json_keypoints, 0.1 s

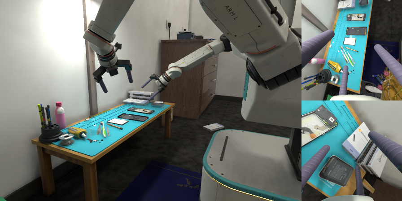R 731 -354 374, 70 17 -69, 67 16 72, 113. L 637 149 536, 27 -68 -68, -94 -34 -3, 116. Camera 137 817 652, 43 -87 -24, -90 -45 1
{"right": {"points": [646.8, -373.8, 457.0, 686.2, -364.4, 326.0, 775.5, -342.6, 421.5]}, "left": {"points": [604.7, 230.5, 617.8, 573.5, 125.3, 534.3, 701.1, 172.1, 538.3]}}

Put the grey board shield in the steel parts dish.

{"right": {"points": [677.7, -330.3, 467.8, 704.3, -323.6, 333.5, 802.1, -299.1, 419.4]}, "left": {"points": [604.9, 229.7, 617.6, 573.6, 124.4, 534.1, 701.3, 171.1, 538.2]}}
